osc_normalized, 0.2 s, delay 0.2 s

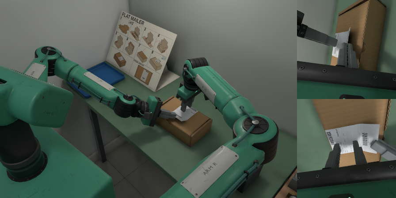R 682 8 98, 2 14 -99, -99 10 -1, 29. L 614 29 85, 70 -58 -41, -48 4 -88, 0. Base. Camera -17 -411 826, 57 51 -65, 65 -76 -3

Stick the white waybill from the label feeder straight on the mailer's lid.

[-0.006, 0.002, -0.065, 0.000, 0.000, 0.000, 0.48, 0.000, 0.000, 0.000, 0.000, 0.000, 0.000, 1.00, 0.000, 0.000, 0.000]
